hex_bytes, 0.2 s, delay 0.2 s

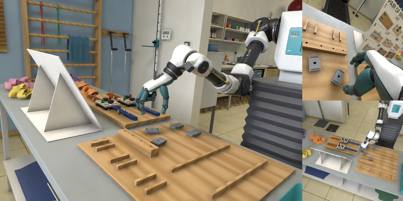R 23 224 760, 0 100 1, -98 0 -19, 60, tips 15 10 124, 24 84 126, 6 85 125, -10 40 66, -21 39 59. Base. Camera 315, 2 24 97, 100 -7 0

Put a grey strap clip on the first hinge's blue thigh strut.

80380286880080080061B800800800800800800800800800800800800800800800800800800
